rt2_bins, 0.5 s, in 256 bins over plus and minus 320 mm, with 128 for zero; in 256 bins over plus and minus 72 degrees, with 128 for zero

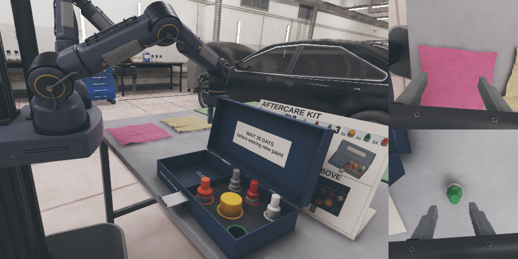R 611 -136 128, 0 0 -100, -15 99 0, 49. L 303 274 201, 0 0 -100, 97 23 0, 80. Base. Camera 180 -953 403, 37 87 -32, 93 -37 4

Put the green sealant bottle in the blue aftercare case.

0 128 129 109 128 128 128 141 128 128 128 128 128 128 71 128 128 128
